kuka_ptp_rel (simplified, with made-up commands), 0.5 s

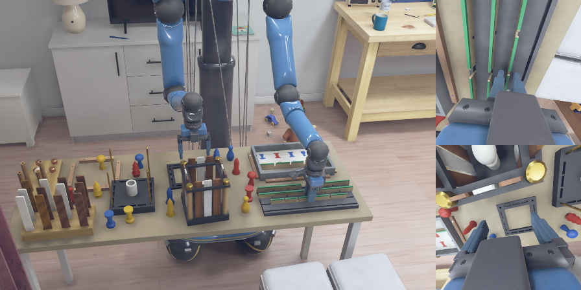R joints -10 -2 122 0 -114 10, 417 -157 162, 10 2 -99, 0 -100 -2, 94. L joints 6 25 63 0 -88 83, 581 273 38, 0 0 -100, 100 0 0, 21. Torso joints 736. Base. Camera 1804 -274 1226, -80 12 -59, 14 99 1

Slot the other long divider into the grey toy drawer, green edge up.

L: PTP_REL {A1 -0.08, A2 -0.01, A3 -0.80, A4 0.00, A5 0.81, A6 0.08}
L: GRIP(0.0)
